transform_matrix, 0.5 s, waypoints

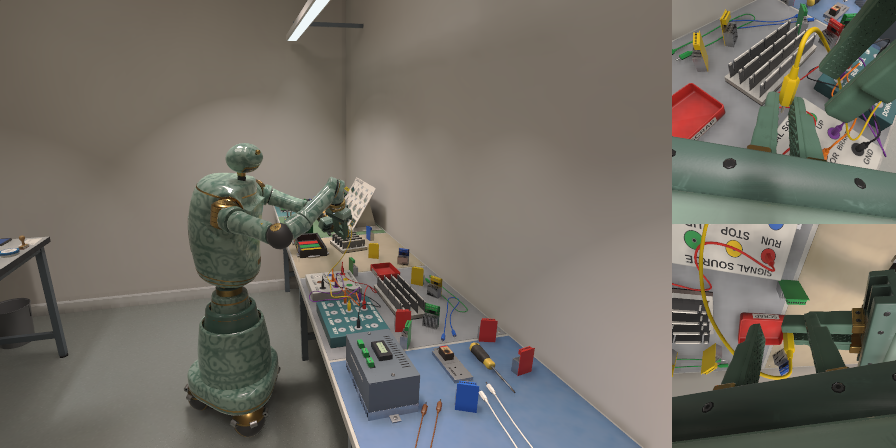R 551 -172 242, 12 35 -93, -70 69 17, 40. L 569 -135 209, 65 -62 -45, -71 -70 -6, 11. Base. Camera 598 -1725 730, -4 96 -28, 100 4 -1
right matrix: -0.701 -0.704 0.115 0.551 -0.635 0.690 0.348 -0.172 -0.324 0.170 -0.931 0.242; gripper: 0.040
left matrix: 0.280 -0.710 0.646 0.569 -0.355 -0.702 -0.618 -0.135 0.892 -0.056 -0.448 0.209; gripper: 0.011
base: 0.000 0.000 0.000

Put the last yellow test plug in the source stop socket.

right matrix: -0.702 -0.703 0.116 0.562 -0.627 0.687 0.368 -0.163 -0.338 0.185 -0.923 0.240; gripper: 0.027
left matrix: 0.279 -0.710 0.646 0.568 -0.355 -0.702 -0.618 -0.136 0.892 -0.057 -0.448 0.209; gripper: 0.000
